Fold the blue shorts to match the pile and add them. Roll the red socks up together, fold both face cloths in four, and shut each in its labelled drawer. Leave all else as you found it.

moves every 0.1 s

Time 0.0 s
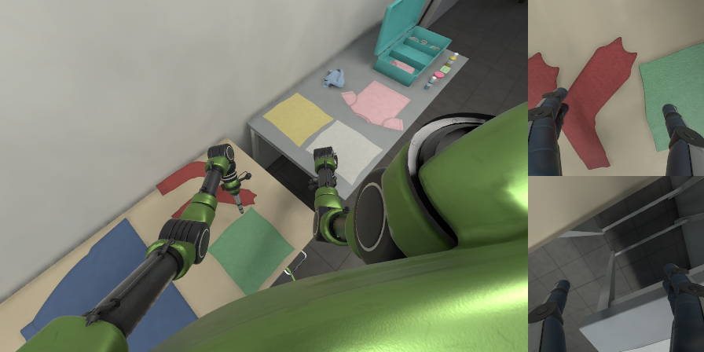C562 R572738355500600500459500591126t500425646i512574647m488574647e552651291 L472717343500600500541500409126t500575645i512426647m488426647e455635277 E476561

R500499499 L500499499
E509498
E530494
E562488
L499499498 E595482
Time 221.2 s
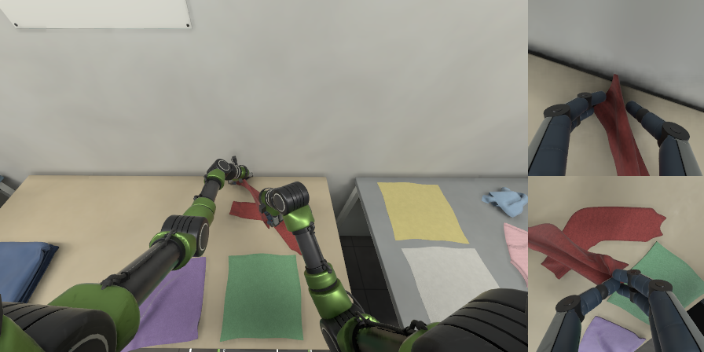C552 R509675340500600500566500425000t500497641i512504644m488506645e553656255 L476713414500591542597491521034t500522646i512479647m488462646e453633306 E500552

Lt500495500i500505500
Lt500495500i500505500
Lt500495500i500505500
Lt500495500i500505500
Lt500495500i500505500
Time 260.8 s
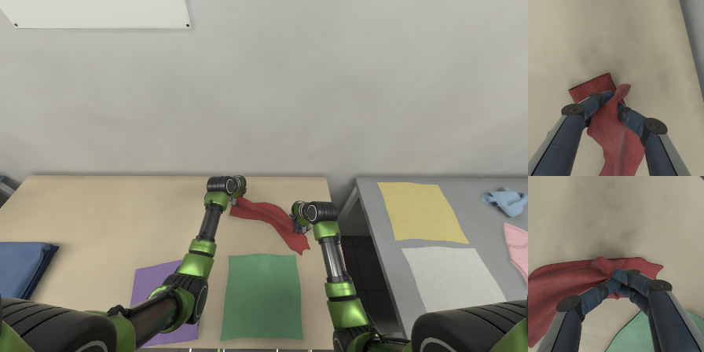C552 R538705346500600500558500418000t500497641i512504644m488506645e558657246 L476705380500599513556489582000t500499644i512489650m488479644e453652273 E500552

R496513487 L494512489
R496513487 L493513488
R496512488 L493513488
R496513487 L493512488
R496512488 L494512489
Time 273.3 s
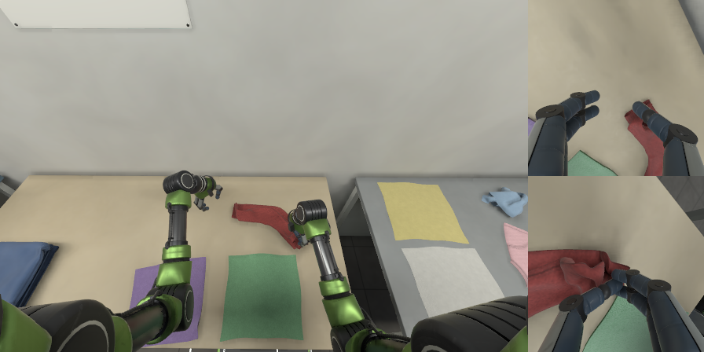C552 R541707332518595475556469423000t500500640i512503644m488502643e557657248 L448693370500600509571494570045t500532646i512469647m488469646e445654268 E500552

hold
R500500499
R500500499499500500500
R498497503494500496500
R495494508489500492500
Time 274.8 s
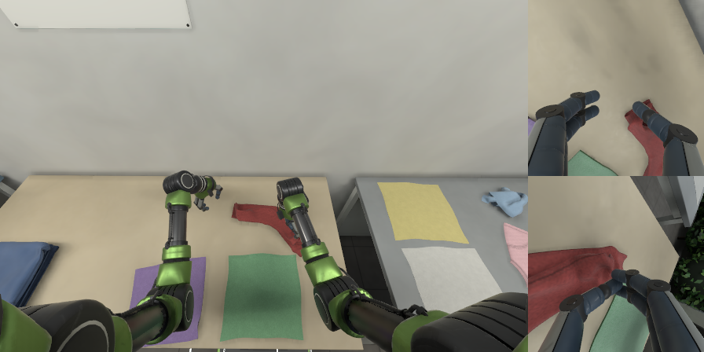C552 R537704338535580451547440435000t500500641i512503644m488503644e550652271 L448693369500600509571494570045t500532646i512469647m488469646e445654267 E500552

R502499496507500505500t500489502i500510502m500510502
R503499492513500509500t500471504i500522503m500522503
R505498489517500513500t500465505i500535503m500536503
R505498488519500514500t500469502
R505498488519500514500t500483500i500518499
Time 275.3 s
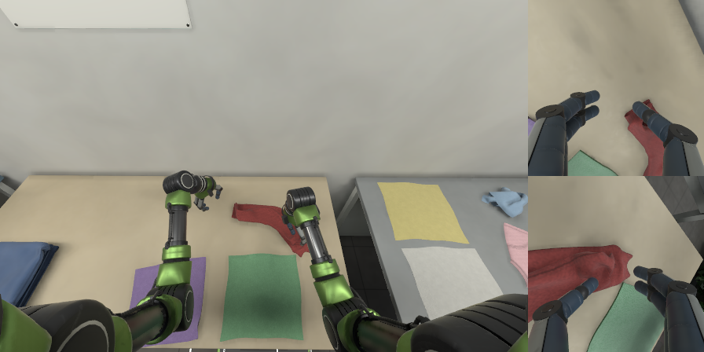C552 R538704335523592468553460425055t500463645i512535648m488536648e554656259 L448693370500600509571494570045t500532646i512469647m488469646e445654268 E500552

R505500489519500514500m500507499
R504503491519500513500i500503499m500502499
R504506493518500513500
R504508494517500512500
R504510494516500511500t500501500i500499500m500499500
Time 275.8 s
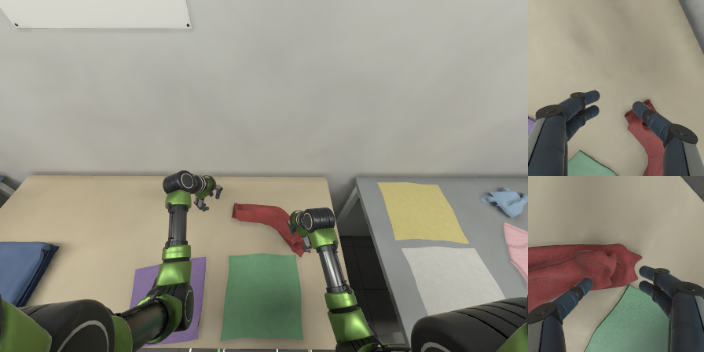C552 R539706333506599492558490419064t500459645i512540647m488540647e559657240 L448693370500600509571494570045t500532646i512469647m488469646e445654268 E500552

R503512496511500508500
R501514497
R501516499
R500515499
R500510499
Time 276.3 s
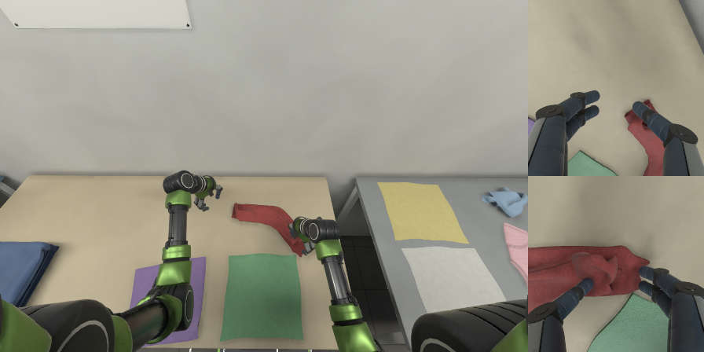C552 R539712333501600499559499419062t500460645i512539647m488539647e560657233 L448693370500600509571494570045t500532646i512469647m488469646e445654268 E500552

R500505499
hold
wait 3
R500500499
R500501499
hold
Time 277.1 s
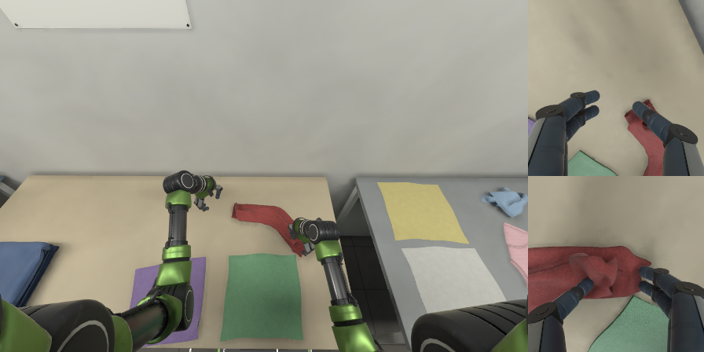C552 R539713333501600499559499419062t500460645i512539647m488539647e560657233 L448693370500600509571494570045t500532646i512469647m488469646e445654268 E500552

R500501499
R500501499
R500501499
R500501499
R500501499
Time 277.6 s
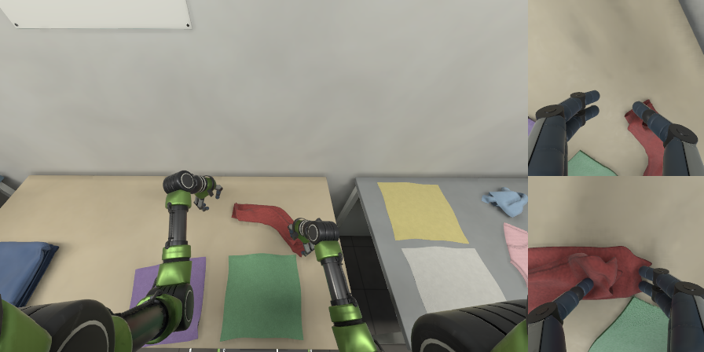C552 R539714333501600499559499419062t500460645i512539647m488539647e560657233 L448693370500600509571494570045t500532646i512469647m488469646e445654268 E500552

R500501499t500505500i500495500m500495500
hold
Rt500501500i500499500m500499500
Rt500509499i500493499m500493499
R501501499t500505500i500495500m500495500
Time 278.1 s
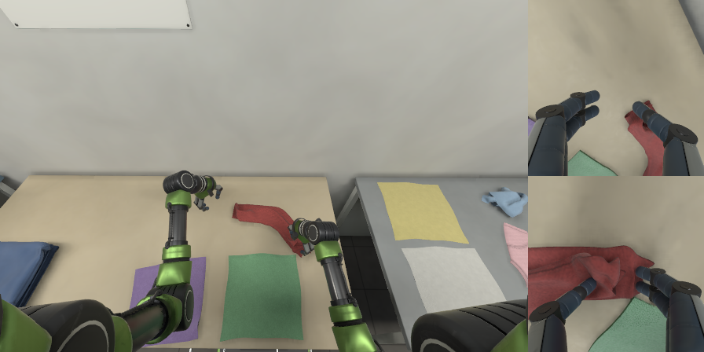C552 R539714333500600499559499419053t500464645i512535646m488535647e560657233 L448693370500600509571494570045t500532646i512469647m488469646e445654268 E500552

Ri500495500m500495500
Rt500502500m500498500
Rt500512497i500491498m500491498
Rt500500501i500499500m500499500
R500501499t500508499i500493499m500493499
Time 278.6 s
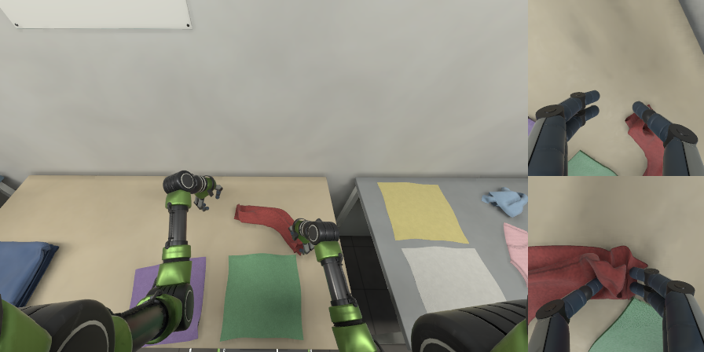C552 R539714333500600499559499419037t500473644i512527646m488527646e560657233 L448693370500600509571494570045t500532646i512469647m488469646e445654268 E500552

Rt500501502i500497501m500497501
Rt500505500i500496500m500496500
R500501499t500499501i500501501m500501501
Rt500505499i500496499m500496499
Rt500499501i500500501m500500501
Rt500503501i500496501m500496501
Rt500503501i500496501m500496501
R501502499t500503499i500497499m500496499
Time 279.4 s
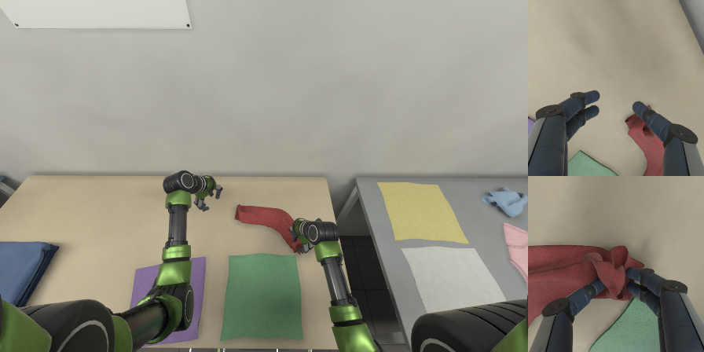C552 R539714333500600499559499419025t500478645i512521647m488521647e560657233 L448693370500600509571494570045t500532646i512469647m488469646e445654268 E500552

Rt500514495i500489496m500488496
Rt500501500i500498499m500498499
Rt500505499i500495499m500495499
R500500499t500499503i500499502m500499502
hold
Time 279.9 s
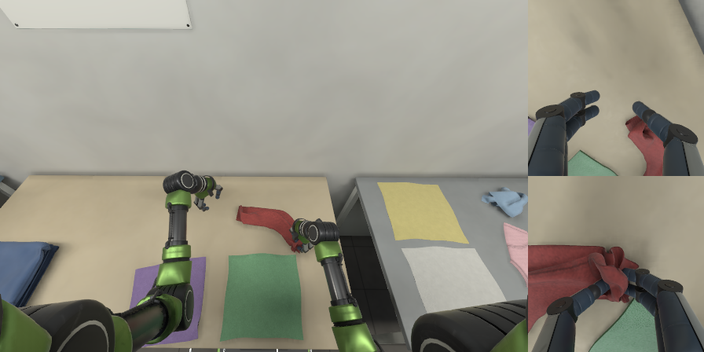C552 R539715333500600499558499419012t500486644i512515646m488514646e560657233 L448693370500600509571494570045t500532646i512469647m488469646e445654268 E500552

R500501499t500498501i500501500m500500501
Rt500511496i500490497m500489496
Rt500520490i500483493m500482492
R500502499t500523487i500480491m500480490
Rt500522487i500481490m500480490
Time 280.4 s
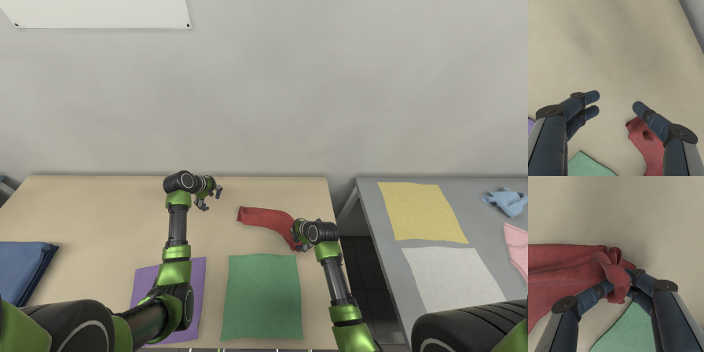C552 R539715333500600499559499419000t500492641i512510645m488509645e560657233 L448693370500600509571494570045t500532646i512469647m488469646e445654268 E500552

Rt500521488i500481491
R500501499
hold
hold
R500502499
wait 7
R500499500499500499500 L489493486503505501500
R500496500498501498500 L477486473507510502500
R499494500496501497500 L467481462509513502500
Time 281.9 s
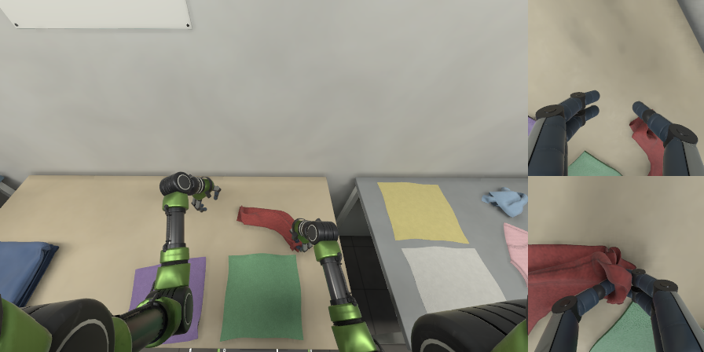C552 R539715333501600498558498419000t500493641i512510645m488509645e560657234 L446692368500599510573493568045t500532646i512469647m488469646e445654265 E500552

R499492500496501497500 L464479458510515502500
R499491500496500497500 L463479457510515503500
R499490501496500496500 L463479456510516503500
R498490503493500495500 L462479455511516504500
R497491504491500493500 L462480454511515505500
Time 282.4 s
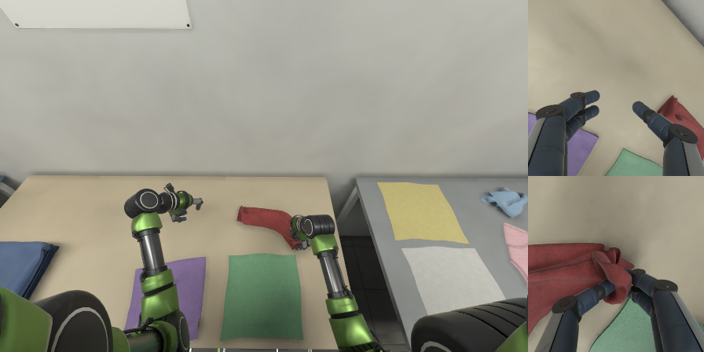C552 R539712333506600493558491419000t500493641i512510645m488509645e559657238 L432684352500597525585487551045t500532646i512469647m488469646e445657250 E500552

R497491504489500492500 L461480452512515506500
R497491504488500492500 L462480452512515506500
R497491504488500492500 L461480451512515506500
R497492504489500492500 L463481454511514505500
R498494503492500494500 L473486466508510504500
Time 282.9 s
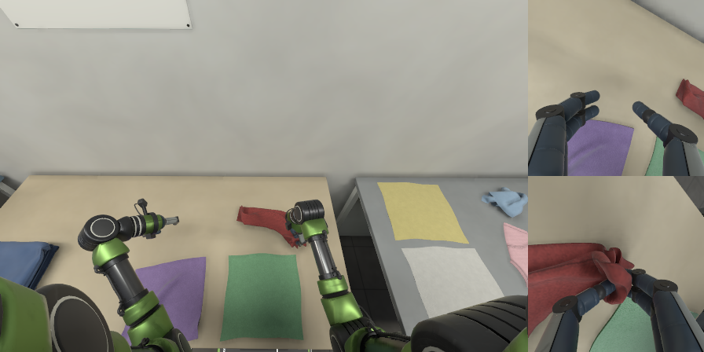C552 R538709335516596478556473422000t500494641i512510645m488509645e557657250 L416676334500591541595487529045t500532646i512469647m488469646e449657241 E500552

hold
R500498500
L499498497
hold
hold
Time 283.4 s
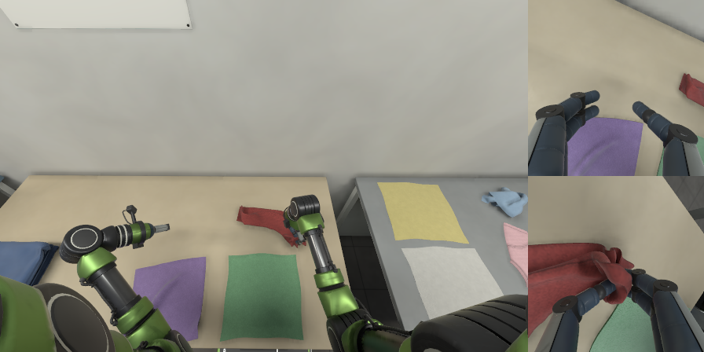C552 R538707335520594473554466423000t500494641i512511645m488509645e556657253 L411673328500589546597488522045t500532646i512469647m488469646e450657241 E500552

hold
hold
R501500500 B500501499
R502500500 B500503498
R503500500 B500504498
R503499500500499500500 B500505497
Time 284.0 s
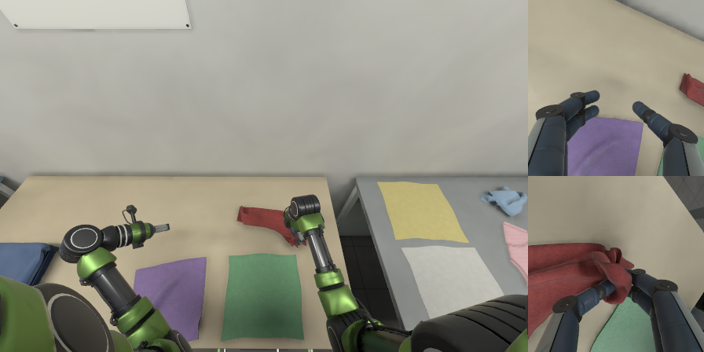C552 R538708335520594473555466423000t500494641i512511645m488509645e556657253 L411673328500589546597488522045t500532646i512469647m488469646e449657241 E500552

R503499500 B500505497
R504499500 B501506496
R505499500500499500500 B501507496
R506500500 B500508495
R506500500500498500500 B500509494
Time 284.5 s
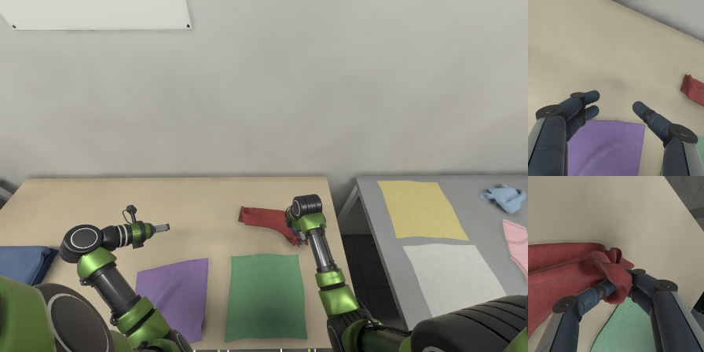C552 R539707336520594473556466424000t500494641i512511645m488509645e556656253 L411673327500589546597488522045t500532646i512469647m488469646e450657241 E500552

R507499500 B501510494
R507499501500498500500 B501511494
R508500502500498500500 L500500499 B500512493
R508500501500498500500 B500512492
R509499501500498500500 B501513492
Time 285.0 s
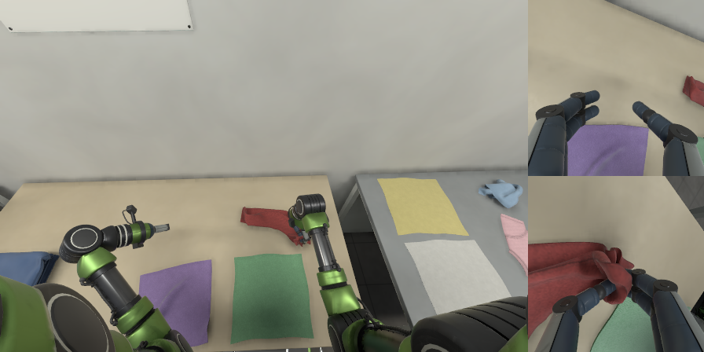C552 R542708336521594473557466426000t500494641i512511645m488509645e557656253 L411674327500589546597488522045t500532646i512469647m488469646e450657241 E500552

R509499501500498500500 B501514492
R510500502500498500500 B501514492
R510500502500497500500 B501514491
R511500502 B501515491
R511499502500497500500 B500516490
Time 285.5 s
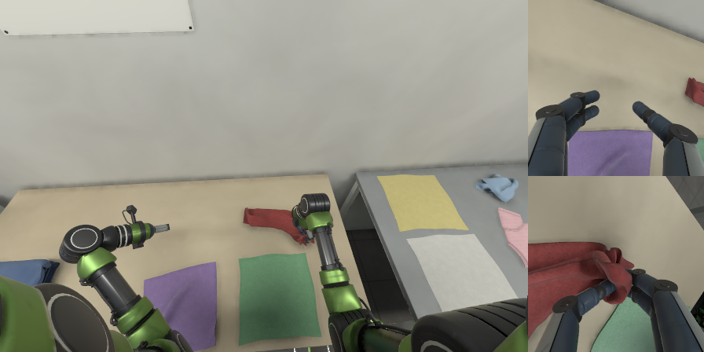C552 R546708337522594474560466428000t500494641i512511645m488509645e557656254 L411673327500589546597488522045t500532646i512469647m488469646e450657241 E500552

R511499502 B500516490
R511499502500497500500 B501517490
R511500502500497500500 B501517490
R511500503500497500500 B501517490
R512500503500497500500 B501517490
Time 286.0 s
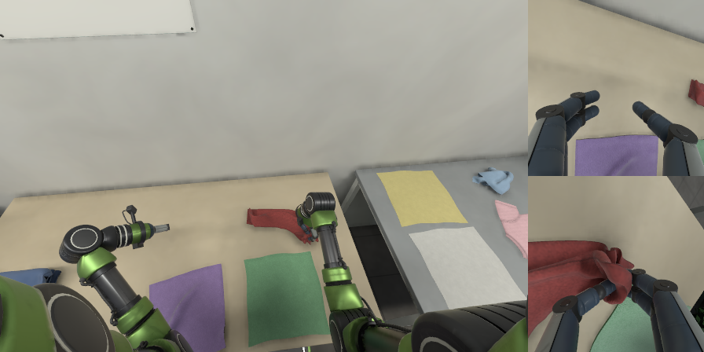C552 R550708338522594474562466430000t500494641i512511645m488509645e557656255 L411674327500589546597488522045t500532646i512469647m488469646e449657241 E500552

R513499503 B501517490
R512499503500497500500 B501517489
R512499503501497500500 B501517489
R512499503501497500500 B501517490
R511499503500497499500 B501517490
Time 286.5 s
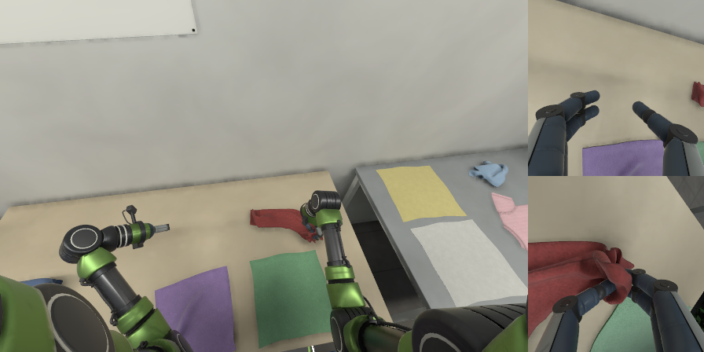C552 R555707340523594476565466432000t500494641i512511645m488509645e558656256 L411673327500589546597488522045t500532646i512469647m488469646e450657241 E500552

R511499503500497499500 B501517490
R511500504500497500500 B500517490
R511500504500497500500 B500516490
R511499503 B501516490
R511499503500498500500 B501516490
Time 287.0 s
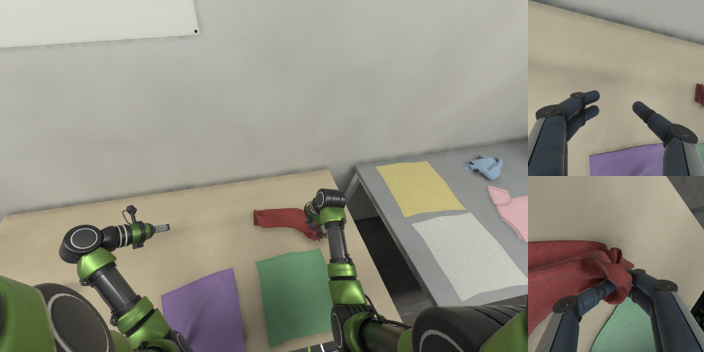C552 R560707342525594477568466435000t500494641i512511645m488509645e559656258 L411673328500589546597488522045t500532646i512469647m488469646e450657241 E500552

R511500504500498500500 B501515491
R510500504500497500500 B501514491
R510499503 B501514492
R510499503500498500500 B500514492
R509499502500498500500 B500513492
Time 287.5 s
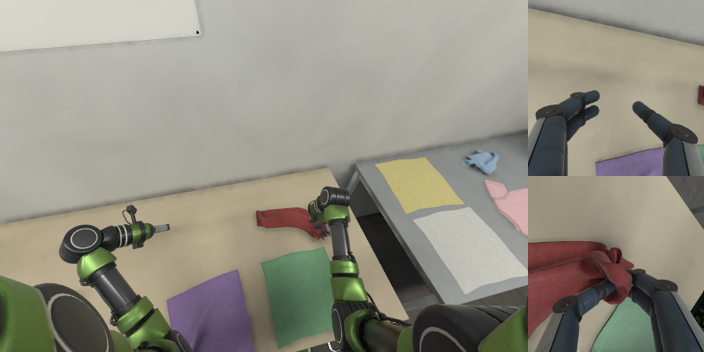C552 R564707343525594477570466437000t500494641i512511645m488509645e559656259 L411673327500589546597488522045t500532646i512469647m488469646e450657240 E500552

R508499502500498500500 B501512492
R507500503500498500500 B501511493
R507500503500498500500 B500510494
R507500503 B500510495
R507499501501498500500 B501509495
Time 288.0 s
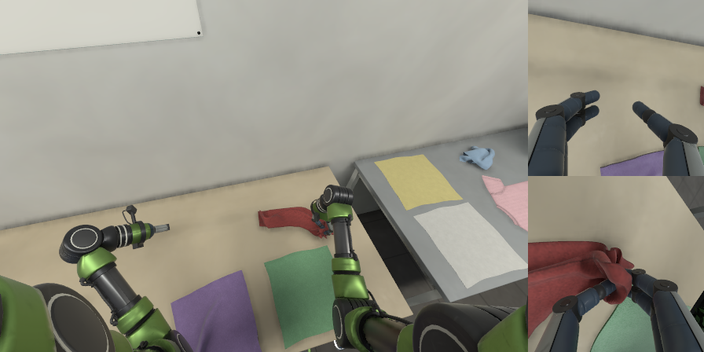C552 R567708345526594478571466439000t500494641i512511645m488509645e560655260 L411674327500589546597488522045t500532646i512469647m488469646e450657240 E500552

R506499501 B501508495
R505500502 B500507495
R504500502500499500500 B500506496
R504499501 B500505497
R503499500500499500500 B500504498
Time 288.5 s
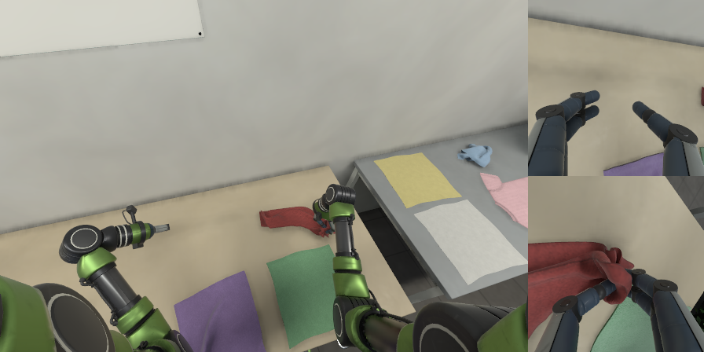C552 R569707346527594479573466440000t500494641i512511645m488509645e560655261 L411673327500589546597488522045t500532646i512469647m488469646e450657241 E500552

R503500500 B500503498
hold
B500501499
hold
hold
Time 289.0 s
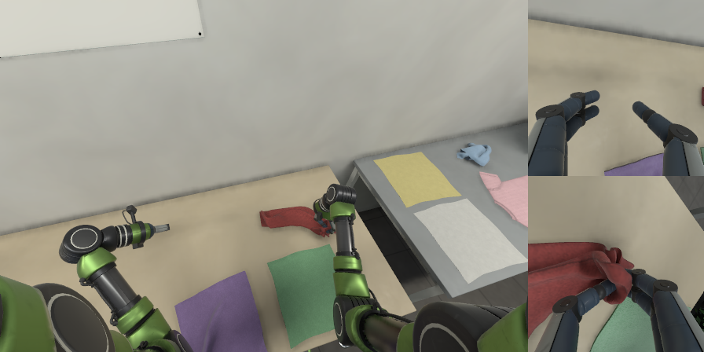C552 R569708346527594479573466441000t500494641i512511645m488509645e560655261 L411673327500589546597488522045t500532646i512469647m488469646e450657241 E500552

hold
R500499499 L500500499
Re500504501 L500504499e500504500
Re500509502 L500509499e500509500
R500499499e500515502 L500514499e500515500
Re500519503 L500518499e499520501
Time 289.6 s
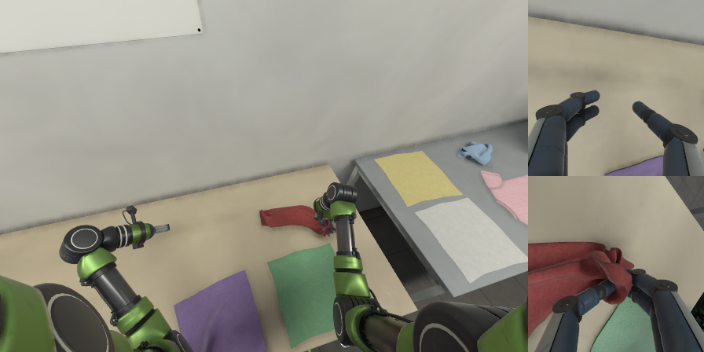C552 R569705346527594479573466441000t500494641i512511645m488509645e560654262 L411674327500589546597488522045t500532646i512469647m488469646e450656241 E500552

Re500522504 L500521499e499523501
Re500523505 L501522499e499524501
Re500523505 L501523499e500524500
Re500522506 L501522499e500523500
Re500519505 L500519499e500520500
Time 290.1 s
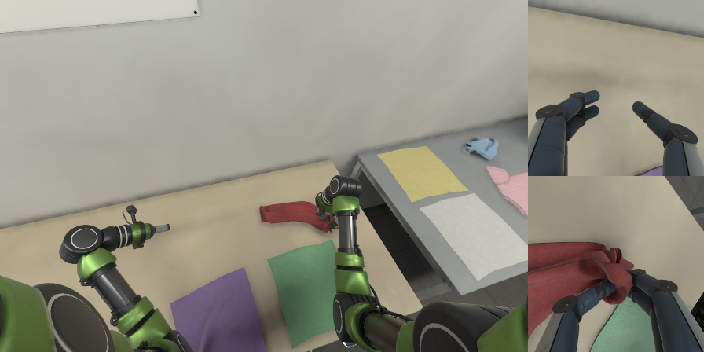C552 R569695346527594479573466441000t500494641i512511645m488509645e560654263 L411674327500589546597488522045t500532646i512469647m488469646e450656241 E500552

R501500499 L500514499e499515501
L500509499e499510501
hold
R500500499
L500500499
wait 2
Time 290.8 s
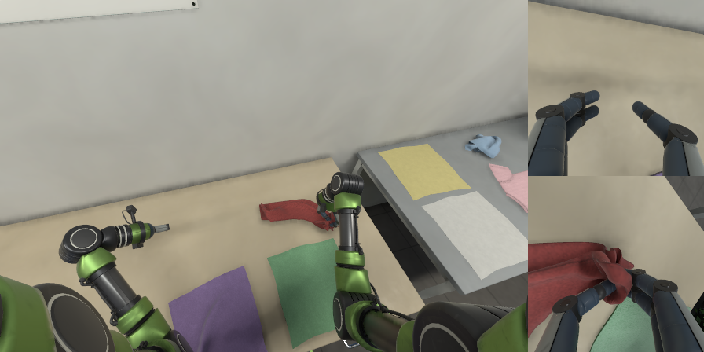C552 R569692346527594479573466441000t500494641i512511645m488509645e560655264 L411673327500589546597488522045t500532646i512469647m488469646e450657241 E500552

R498497501497500496500
R497494503493500492500
R495492504491500489500
R495492505490500488500i500480490
R495492505490500487500
